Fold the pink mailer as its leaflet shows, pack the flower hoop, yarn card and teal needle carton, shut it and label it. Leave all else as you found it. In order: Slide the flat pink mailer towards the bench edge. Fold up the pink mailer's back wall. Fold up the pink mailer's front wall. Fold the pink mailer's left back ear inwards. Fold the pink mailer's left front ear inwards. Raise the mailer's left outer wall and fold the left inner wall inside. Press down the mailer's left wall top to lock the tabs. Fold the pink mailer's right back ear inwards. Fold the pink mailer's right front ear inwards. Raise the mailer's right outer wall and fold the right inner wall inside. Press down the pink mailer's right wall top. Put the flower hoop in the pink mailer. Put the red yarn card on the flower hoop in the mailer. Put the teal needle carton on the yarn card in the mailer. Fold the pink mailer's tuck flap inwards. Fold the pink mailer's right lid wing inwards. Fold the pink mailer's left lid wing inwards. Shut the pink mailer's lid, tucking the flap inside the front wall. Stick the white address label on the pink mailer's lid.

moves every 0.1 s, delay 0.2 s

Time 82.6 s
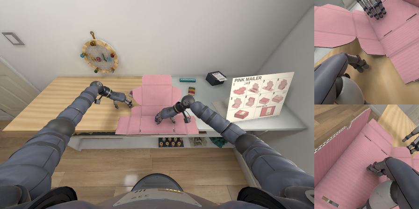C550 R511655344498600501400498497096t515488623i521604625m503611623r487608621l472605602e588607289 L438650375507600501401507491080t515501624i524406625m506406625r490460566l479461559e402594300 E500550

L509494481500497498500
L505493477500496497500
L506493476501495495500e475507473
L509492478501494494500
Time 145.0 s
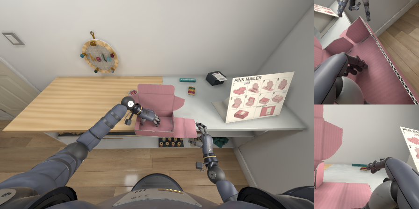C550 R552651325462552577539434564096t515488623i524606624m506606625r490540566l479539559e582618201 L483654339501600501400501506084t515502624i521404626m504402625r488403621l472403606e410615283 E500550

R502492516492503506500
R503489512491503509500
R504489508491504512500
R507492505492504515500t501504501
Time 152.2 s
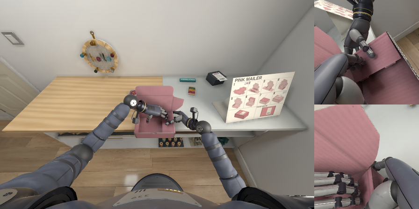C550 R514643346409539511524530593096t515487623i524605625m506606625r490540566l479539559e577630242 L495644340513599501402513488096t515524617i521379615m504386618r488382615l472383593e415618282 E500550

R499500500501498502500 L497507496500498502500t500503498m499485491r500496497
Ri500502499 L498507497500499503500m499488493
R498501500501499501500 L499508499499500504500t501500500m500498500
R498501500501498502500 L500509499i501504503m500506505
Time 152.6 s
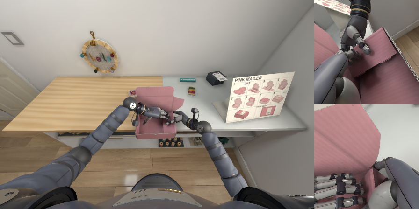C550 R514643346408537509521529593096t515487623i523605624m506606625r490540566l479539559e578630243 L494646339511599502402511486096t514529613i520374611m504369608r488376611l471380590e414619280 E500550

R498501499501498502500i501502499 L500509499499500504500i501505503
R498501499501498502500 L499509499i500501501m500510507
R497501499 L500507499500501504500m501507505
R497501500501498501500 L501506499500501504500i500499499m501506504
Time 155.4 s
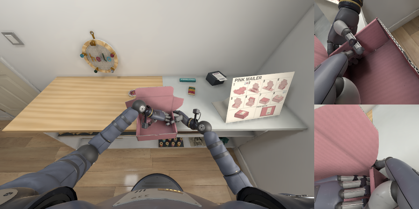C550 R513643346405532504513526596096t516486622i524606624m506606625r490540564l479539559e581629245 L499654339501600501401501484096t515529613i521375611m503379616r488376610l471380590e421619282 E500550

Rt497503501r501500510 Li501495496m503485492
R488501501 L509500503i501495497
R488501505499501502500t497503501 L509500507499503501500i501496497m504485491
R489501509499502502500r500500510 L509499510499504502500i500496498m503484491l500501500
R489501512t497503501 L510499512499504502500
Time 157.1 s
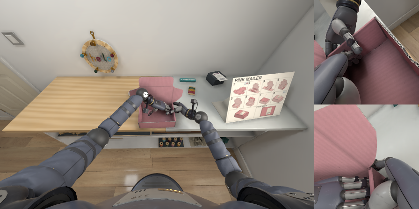C550 R516643367406532513522527594096t515488623i524606624m506606625r490539566l479539559e575628260 L501654360500600500400501494096t515529613i521376612m505379616r488376610l472382591e432609297 E500550

R488501504r500501506 L510497505500502501500m499479487
hold
Rt499499500 Lm499478487
Lm499478486
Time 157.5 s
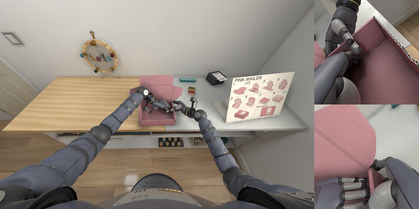C550 R516643369406532514523526594096t515488623i524606624m506606625r491540566l479539559e574628261 L501654363500600500400500495096t515529613i521377613m504378616r488376610l471382591e434608299 E500550

R489501498 L509497499t500496502i500504503m499492497r500504503l500505504
R498500499 L503497499t500489507i500512509m500508507r500511508l500512510
R508500501499499503500r499499505 L495495499t500488507i500512508m500511507r500511508l500512509
R511499504496494504500t499501500 L491483499i500513507m501512507r500512507l500506504
R512498506492489506500r500499502 L491470500t500496502i500508504r500505503l500503502
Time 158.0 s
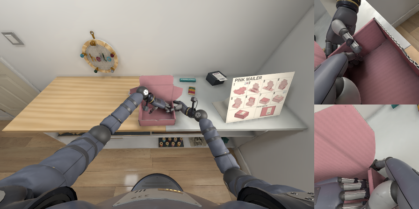C550 R517643369405530513521528594096t515487623i524606624m506606625r490540571l479539559e576628261 L500653362501600500400501496096t515520619i521386620m504384621r488385617l472392600e433608299 E500550

R510496506491487507500r500500499 L491463500500499500500t500497502m500505502r500504502
R511495505491488506500r500500497 L487464497500497498500t500497502i500501501m500501500
R518493502494492499500t501500500 L478467492500493495500t500494501i500506502m500504501r500502501
R525491497499496491500 L468471488500489492500t500501500i501500500m500501500
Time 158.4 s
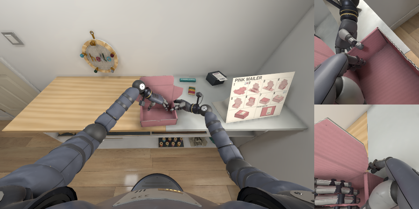C550 R523641370403521490500542591096t514488623i524606624m506606625r490539570l479539559e579622272 L494637361502600501400503493096t515515622i521393624m504393625r488392621l472395602e426606300 E500550

R521491479505496488500r500500498 L463475486501487492500t500499500
R514490464509494488500 L461478486501486493500t500501500i500497499m500499500
R509491464511492489500 L459483486500487495500m500499500
R505492474512490491500r500501499 L457489486500487498500
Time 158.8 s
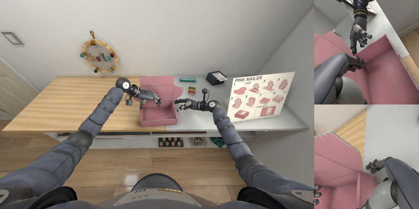C550 R532637360409539486500534594096t515488623i524606624m506606625r490539568l479539559e590620267 L478626356513599505405514473096t515513622i521393624m504394625r488393621l472395602e411610290 E500550

R502495488512489494500 L455492487500487500500
R500496497512488495500r500501499 L455492487500488500500
R499497501512488496500 L455492487500488499500e472499470
R499496501513488496500 L456492486500487499500
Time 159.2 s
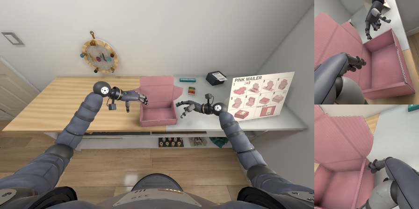C550 R533636355416550481488518598096t515488623i524606624m506606625r490540567l479539559e595618263 L461622350513599507411515457096t515513622i521393624m504393625r488393621l472395602e396610277 E500550

R499496500513488496500 L456493485500486499500
R499496500513489496500 L456493484500486500500
R499497500513489496500 L456493484500486500500
R499497499512488496500 L459494486500487499500
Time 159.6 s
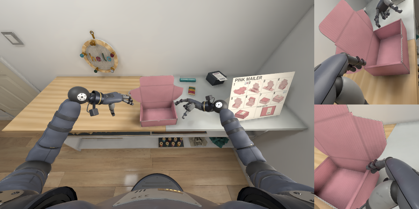C550 R532634355424561477469498595096t515488623i524606624m506606625r490540567l479539559e594617266 L439618343513599511424517437096t515513622i521393624m504393625r488393621l472395602e384608261 E500550

R499496499512488496500 L475497491500492500500
R499496500513489496500 L492499497
R500497501513489495500
R500497501512488495500
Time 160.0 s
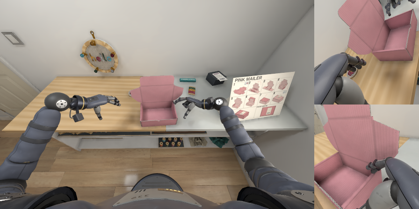C550 R532633355431569477454484587096t515488623i524606624m506606625r490540567l479539559e594616269 L430617340512598513431518430096t515513622i521393624m504393625r488393621l472395602e378605252 E500550

R499496499512488496500
R498496498513488496500 L500500500
R499496498513488496500
R499496500512489496500
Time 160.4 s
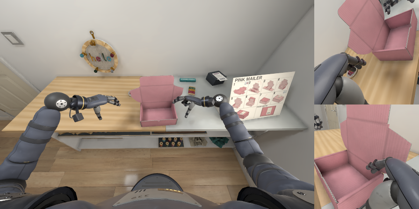C550 R532632355441578479438472573096t515488623i524606624m506606625r490540567l479539559e593615273 L430617340512598513430517430096t515513622i521393624m504393625r488393621l472395602e378605252 E500550

R499497500512489496500
R499497499513488496500
R499496499513488496500
R499496498513488495500
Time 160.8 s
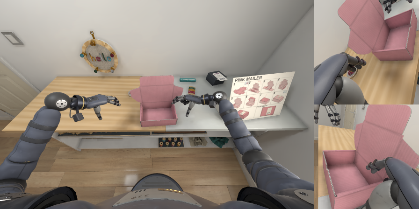C550 R532631355449585485424464554096t515488623i524606624m506606625r490540567l479539559e593613275 L430617340512598513430517430096t515513622i521393624m504393625r488393621l472395602e378605252 E500550

R499497498512488495500
R499497499512489496500
R499497499513489496500
R499497498512488496500
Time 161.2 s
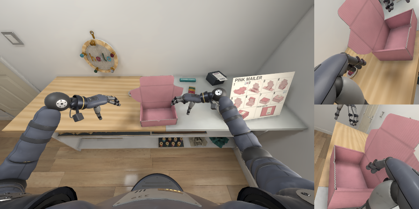C550 R532629354458590495413461529096t515488623i524606624m506606625r490540567l479539559e593612278 L430617340512598513430517430096t515513622i521393624m504393625r488393621l472395602e378605252 E500550

R498497498510490494500
R496499498508492492500
R493502497504496488500
R489505496500499484500
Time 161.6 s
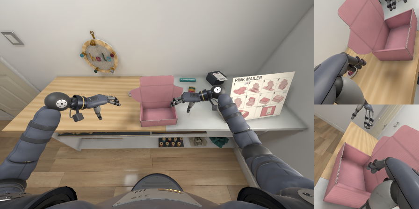C550 R531629354466594503407466512096t515488623i524606624m506606625r490540567l479539559e593610280 L430617340512598513430517430096t515513622i521393624m504393625r488393621l472395602e378605252 E500550

R487506496498501483500
R487508496498502483500
R490515497498502486500
R493521498499501490500
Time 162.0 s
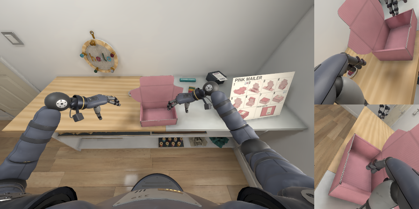C550 R527633352493600501401493513096t515488623i524606624m506606625r490540567l479539559e592607285 L430617340512598513430517430096t515513622i521393624m504393625r488393621l472395602e378605252 E500550

R497516499
R499505499500500499500
hold
hold
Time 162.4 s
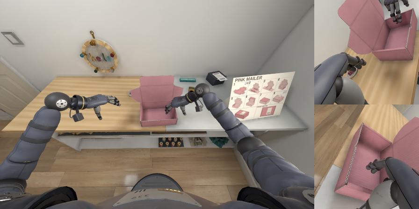C550 R526638352500600500401500514096t515488623i524606624m506606625r490540567l479539559e590608286 L430617340512598513430517430096t515513622i521393624m504393625r488393621l472395602e378605252 E500550

hold
hold
R501500500
R501500499
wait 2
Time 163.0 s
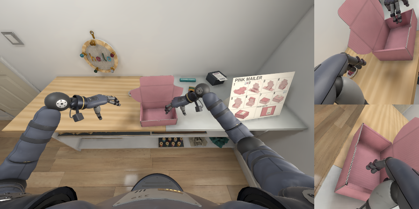C550 R526638351500600500401500514096t515488623i524606624m506606625r490540567l479539559e590608286 L430617340512598513430517430096t515513622i521393624m504393625r488393621l472395602e378605252 E500550

hold
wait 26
R503507501500499500500
R505515502500497500500
R505517502500497500500
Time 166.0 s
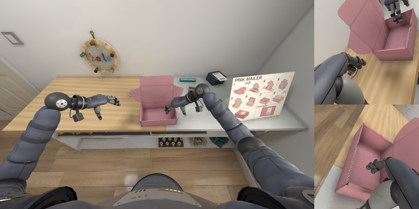C550 R526639352500600500401500513096t515488623i524606624m506606625r490540567l479539559e590608286 L430617340512598513430517430096t515513622i521393624m504393625r488393621l472395602e378605252 E500550

R503515502500498500500
R502512501
R501510500
R501512500499500499500
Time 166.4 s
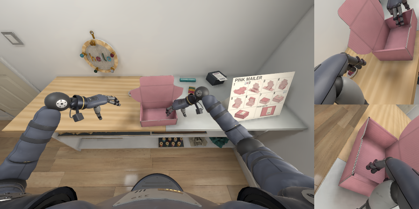C550 R528645353499600501400499510096t515488623i524606624m506606625r490540566l479539559e589609285 L430617340512598513430517430096t515513622i521393624m504393625r488393621l472395602e378605252 E500550

R501515500
R502518500
R503520499
R503521499
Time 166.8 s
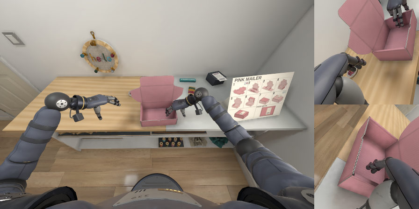C550 R527646354498600504400498509096t515488623i524606624m506606625r490540563l479539559e589610286 L430617340512598513430518430096t515513622i521393624m504393625r488393621l472395602e378605253 E500550

R504522499l500500501
Rr500500504
hold
Rr500500505
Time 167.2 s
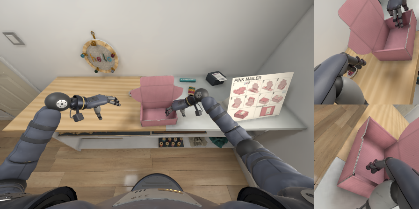C550 R527646354498600506400497509096t515488623i524606624m506606625r490540562l479539560e590610286 L430617340512598513430518430096t515513622i521393624m504393625r488393621l472395602e378605253 E500550

R505520499r500500506
R505512499
R504503499r500501507 L501501504499500500500
R503490499r500501506
R502477500r500502505
R500467500r500501500
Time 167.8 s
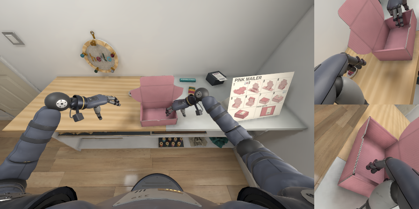C550 R528645353499600502400499509096t515488623i524606624m506606625r490540567l479539560e590609285 L430617340512599512430517430096t515513622i521393624m504393625r488393621l472395602e378605252 E500550

R499468499r500500498
R500481499
Rr500500498
Rr500500498
